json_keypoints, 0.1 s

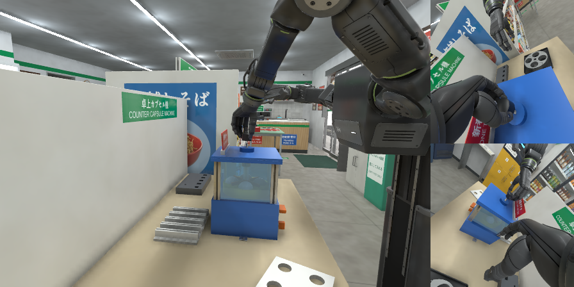R 413 -254 1054, 1 1 -100, 26 97 1, 70, tips 13 -2 104, 20 80 105, 5 80 105, -9 34 56, -18 33 50. L 424 -4 1059, -1 0 -100, -50 87 1, 23, tips 13 -21 104, 18 -57 106, 3 -57 105, -11 -50 102, -23 -52 91. Base. Camera 412 766 1142, 15 -98 -14, -99 -15 1
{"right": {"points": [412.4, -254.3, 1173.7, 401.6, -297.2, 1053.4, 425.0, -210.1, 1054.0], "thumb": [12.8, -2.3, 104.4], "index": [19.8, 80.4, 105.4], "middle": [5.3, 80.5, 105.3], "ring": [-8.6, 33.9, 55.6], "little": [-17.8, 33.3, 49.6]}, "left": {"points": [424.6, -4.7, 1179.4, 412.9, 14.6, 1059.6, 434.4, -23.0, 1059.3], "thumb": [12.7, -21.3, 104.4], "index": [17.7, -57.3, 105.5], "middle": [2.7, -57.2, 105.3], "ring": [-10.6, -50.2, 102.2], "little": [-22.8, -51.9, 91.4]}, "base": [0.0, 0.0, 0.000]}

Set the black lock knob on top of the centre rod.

{"right": {"points": [412.5, -252.6, 1172.9, 401.6, -295.5, 1052.6, 425.1, -208.5, 1053.2], "thumb": [12.9, -2.2, 104.5], "index": [19.7, 80.9, 105.3], "middle": [5.2, 80.2, 105.3], "ring": [-8.6, 33.9, 55.1], "little": [-17.6, 33.4, 49.7]}, "left": {"points": [425.1, -2.8, 1178.9, 417.2, 10.1, 1059.0, 431.3, -14.7, 1058.8], "thumb": [14.1, -40.9, 98.4], "index": [17.0, -45.5, 102.4], "middle": [3.3, -49.2, 102.7], "ring": [-10.6, -50.1, 102.2]}, "base": [0.0, 0.1, 0.001]}
